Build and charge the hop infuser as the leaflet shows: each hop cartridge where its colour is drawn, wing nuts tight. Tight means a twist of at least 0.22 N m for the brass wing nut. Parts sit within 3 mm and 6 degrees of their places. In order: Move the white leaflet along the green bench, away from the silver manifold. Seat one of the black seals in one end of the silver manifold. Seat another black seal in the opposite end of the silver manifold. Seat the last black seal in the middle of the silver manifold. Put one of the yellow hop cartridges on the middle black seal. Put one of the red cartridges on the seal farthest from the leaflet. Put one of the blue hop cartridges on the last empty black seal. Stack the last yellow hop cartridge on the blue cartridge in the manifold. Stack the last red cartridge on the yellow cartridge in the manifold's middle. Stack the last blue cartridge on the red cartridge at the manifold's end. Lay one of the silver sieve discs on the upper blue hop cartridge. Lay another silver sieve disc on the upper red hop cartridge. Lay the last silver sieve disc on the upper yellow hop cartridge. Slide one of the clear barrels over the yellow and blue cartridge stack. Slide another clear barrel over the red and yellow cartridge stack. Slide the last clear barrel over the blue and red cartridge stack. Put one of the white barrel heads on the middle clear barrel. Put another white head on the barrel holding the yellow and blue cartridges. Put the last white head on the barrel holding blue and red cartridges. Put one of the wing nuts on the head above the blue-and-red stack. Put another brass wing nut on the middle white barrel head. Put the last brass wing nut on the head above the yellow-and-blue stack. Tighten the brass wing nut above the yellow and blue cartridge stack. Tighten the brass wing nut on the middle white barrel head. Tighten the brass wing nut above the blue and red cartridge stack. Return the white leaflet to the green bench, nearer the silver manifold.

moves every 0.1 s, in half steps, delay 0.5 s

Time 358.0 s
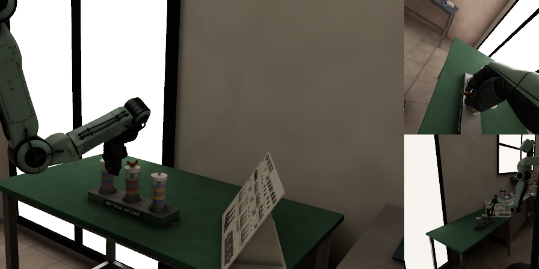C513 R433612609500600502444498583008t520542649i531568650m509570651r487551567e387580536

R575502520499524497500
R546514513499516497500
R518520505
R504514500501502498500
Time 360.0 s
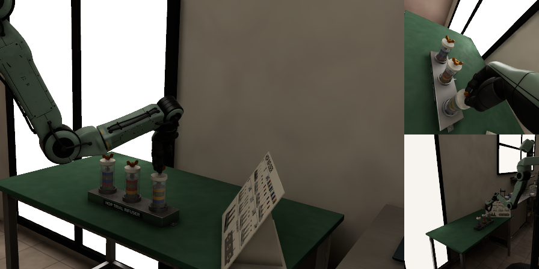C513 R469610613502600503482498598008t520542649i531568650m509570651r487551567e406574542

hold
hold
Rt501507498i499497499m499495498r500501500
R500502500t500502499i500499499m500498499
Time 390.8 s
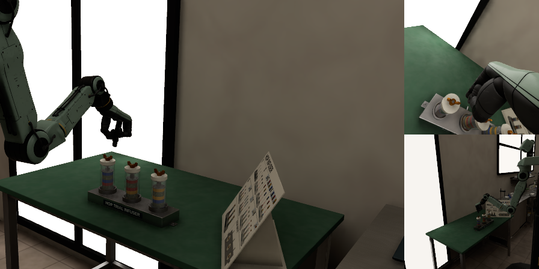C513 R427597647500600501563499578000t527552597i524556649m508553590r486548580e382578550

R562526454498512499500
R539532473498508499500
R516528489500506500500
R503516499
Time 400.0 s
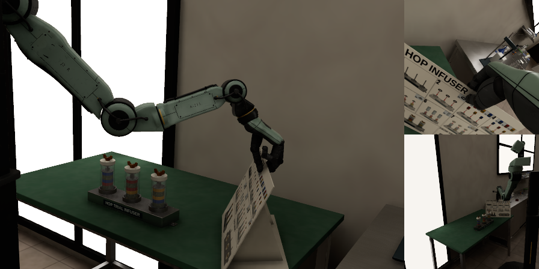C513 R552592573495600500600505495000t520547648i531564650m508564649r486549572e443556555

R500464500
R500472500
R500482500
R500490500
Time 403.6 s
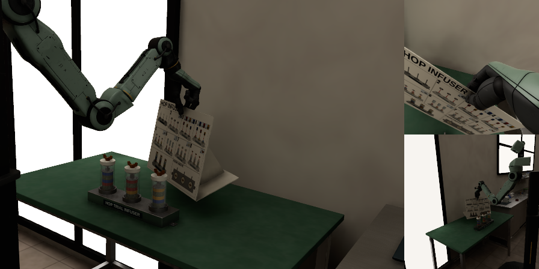C513 R485566658496600497587505550000t520547648i531563650m508564649r486551567e418560590

R422506566502484501500
R420508565502482501500
R418510564500482500500
R420514562500484500500
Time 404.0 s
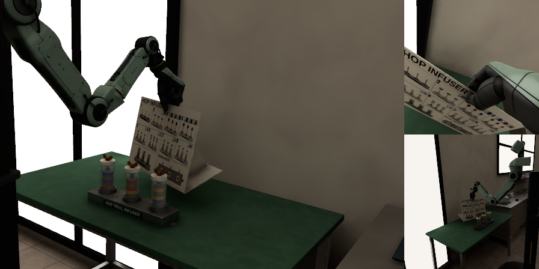C513 R466567677496600496578505562000t520547648i530563650m508564649r486551567e410559599

R421518561502484501500
R425520554502484501500
R435524546503486499500
R447528538503488499500
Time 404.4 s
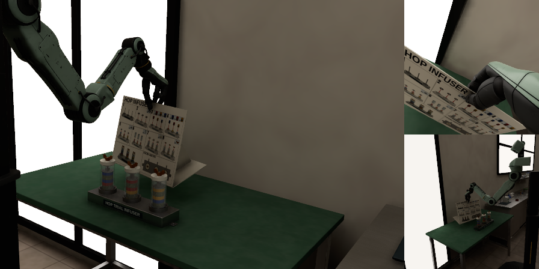C513 R451568690496600496571505570000t519547648i530563650m507564649r486551567e404558603

R465530525502492501500
R479528515502494501500
R490524505
R497514501
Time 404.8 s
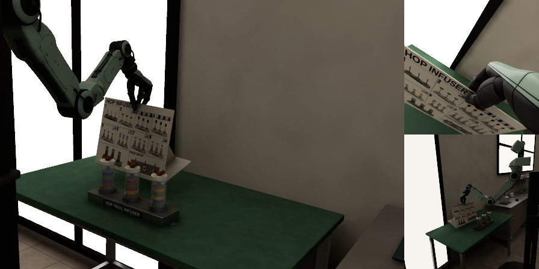C513 R431573705497600495560505580000t519547648i530563650m507564649r486551567e395556609

R501506498
hold
hold
hold
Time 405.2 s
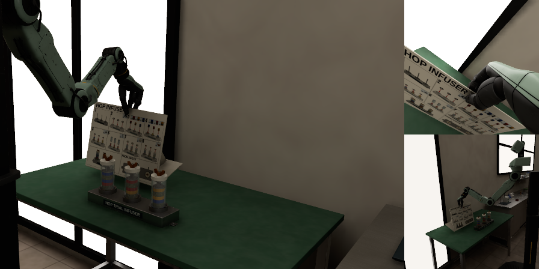C513 R424580710497600495556505583000t519547648i530563650m507564649r486551567e393556609

R500504500
R500510500
R498516499
R500520500
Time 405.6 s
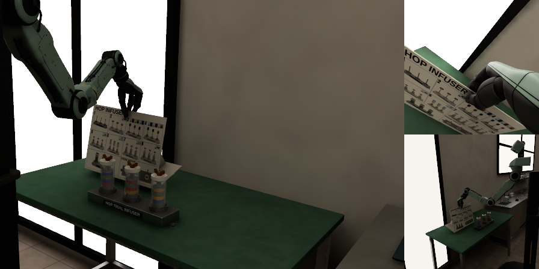C513 R424582710497600496555505583000t519547648i530563650m507564649r486551567e393557608

R503520502
R506518509
R515516524
R526514541
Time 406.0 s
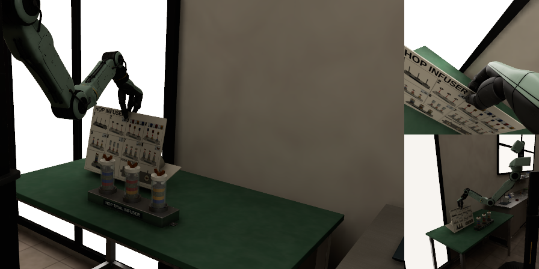C513 R424583710497600496555505583000t519547648i530563650m507564649r486551567e393557608

R531520548t503525490
R531526551
R529526544
R522524536
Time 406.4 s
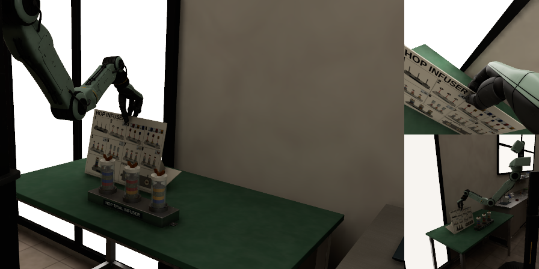C513 R425589712497600496555505583000t519547648i530563650m507564649r486551567e393556609

R513518520
R506512509
R502508504
hold
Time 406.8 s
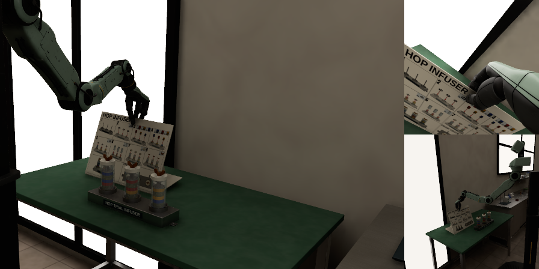C513 R432593723497600495555506583000t519548648i530564650m508565650r486551567e398547617

hold
hold
R499506497t502512496i499493497m500494497
Rt501500500i500499500m500499500
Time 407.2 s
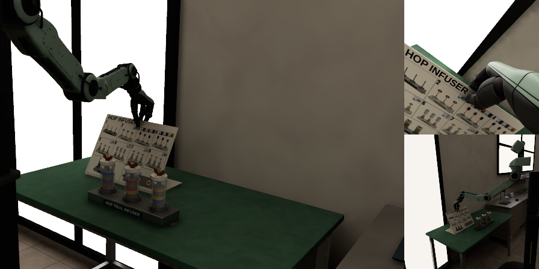C513 R435595727497600495555506583000t519548648i530565650m508565650r486551567e399543620

Rt500499500i499500500m500501500
Ri499500500
R498504499t500499500i500500499m500500499
R498502499t500499500m500501500
Rt500495500i500505500m500505500r500500501
Rt500491500i500510500m500509500r500498506
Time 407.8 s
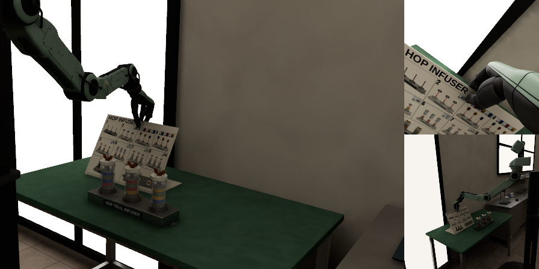C513 R435596727497600496555505583000t519548648i530566650m508566650r486551567e399543620

Rt500488500i500512500m500511500
Rt500488500i501511500m500510500r500499506
Rt500489500i501510500m500510500r500499507
Rt500489500i500510500m500510500
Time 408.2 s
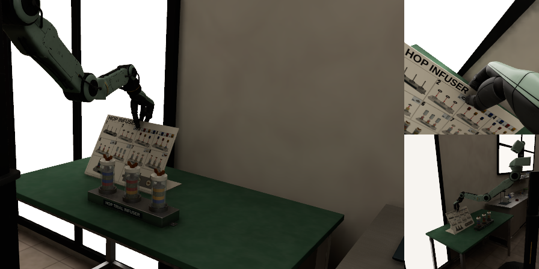C513 R435596727497600496555505583003t519545648i530567650m508568650r486551567e399544620

Rt500489500i500510500m500511500r500499504
Rt501489500i500510500m500511500
Rt501489500i500511500m500511500r500500501
Rt500489500i500511500m500511500
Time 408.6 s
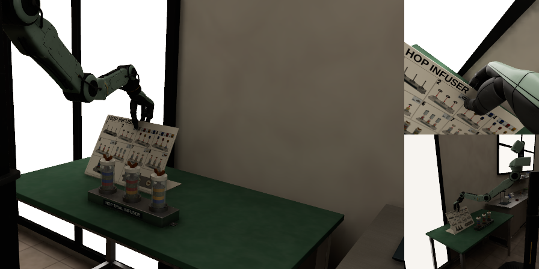C513 R435597727497600496555505583027t519533648i530579650m508579650r486549573e399544619

Rt500489500i500510500m500510500
Rt500493500
hold
hold
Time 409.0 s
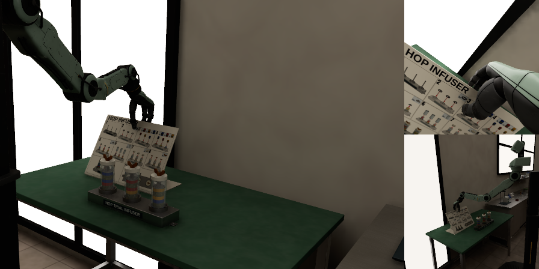C513 R435597727497600496555505583053t519520649i531592650m508592650r487548579e399544619

hold
hold
R500498500
R502496501
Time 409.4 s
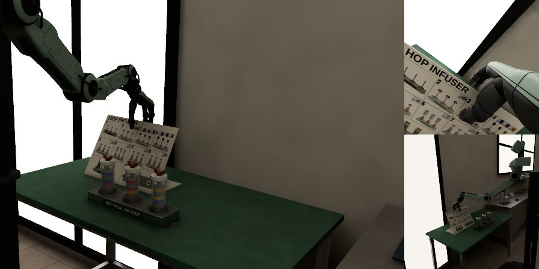C513 R435597727497600496555505583078t519508649i531604650m508605650r486548580e399544619

R504490505
R506484509
R509474513
R509466515
R507466514
R504472505
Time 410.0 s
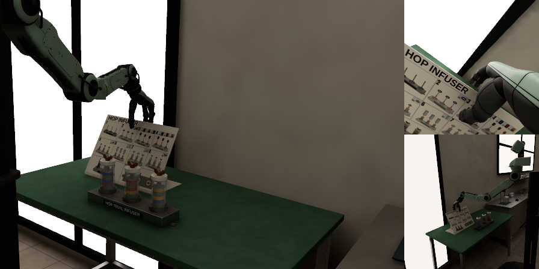C513 R435596727497600496555505583079t520507649i531605650m508605650r486548580e399544620

R497466493
R487454482
R480438473
R473426464
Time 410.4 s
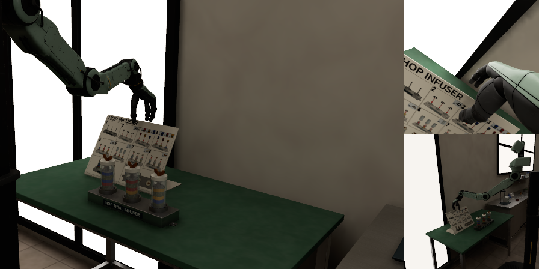C513 R437590730497600496555505583079t520507649i531605650m508605650r486548580e400539623

R470424457
R470424454
R471432456
R472440458
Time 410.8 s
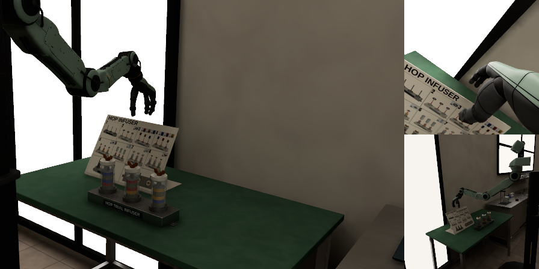C513 R435581728497600497555504583079t520507649i531605650m508606650r486548580e400540622

R476460468
R484480478497498501500
R490494489
hold
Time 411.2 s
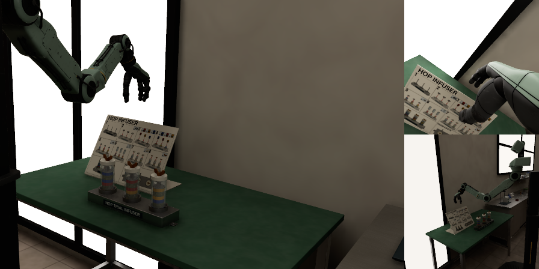C513 R429564719498600497555503583079t520507649i531605650m508606650r486548580e397545619

R500500500
hold
hold
hold
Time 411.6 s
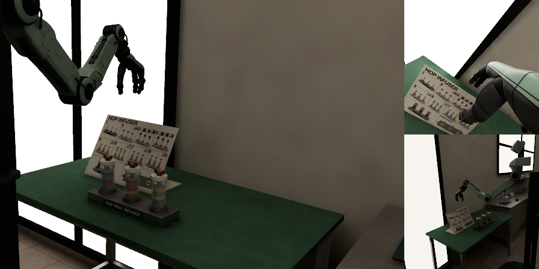C513 R425557712498600497555504583079t520507649i531605650m508606650r486548580e395547618

hold
hold
hold
hold
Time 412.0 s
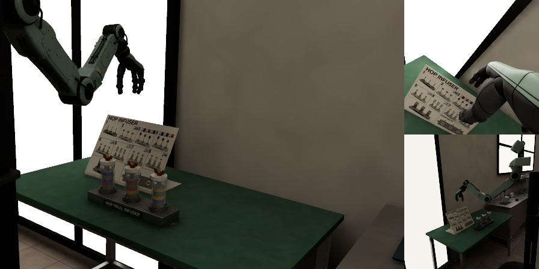C513 R424557712497600496555505584079t520507649i531605650m508606650r486548580e395546618

hold
hold
hold
hold
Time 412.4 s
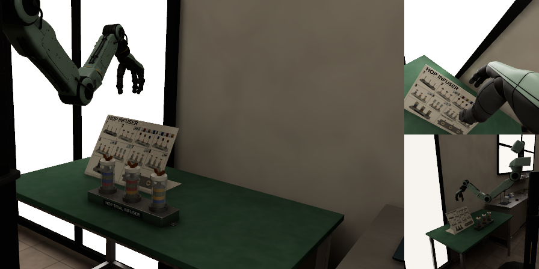C513 R424557712497600496555505584079t520507649i531605650m508606650r486548580e395546618

hold
hold
hold
hold
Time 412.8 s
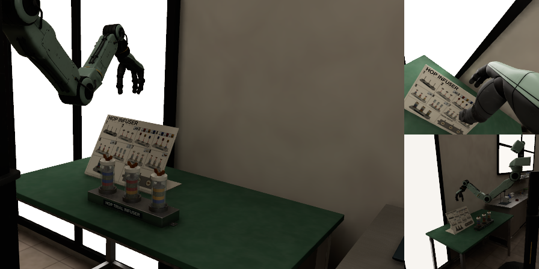C513 R424557712497600496555505584079t520507649i531605650m508606650r486548580e395546618

done
